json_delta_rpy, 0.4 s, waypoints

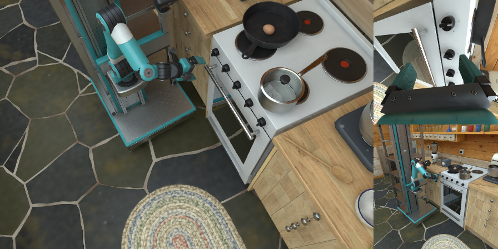R 495 170 874, 6 88 -47, 4 47 88, 94. Camera 1196 -268 1989, -39 20 -90, 51 86 -3

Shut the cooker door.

{"done": true}
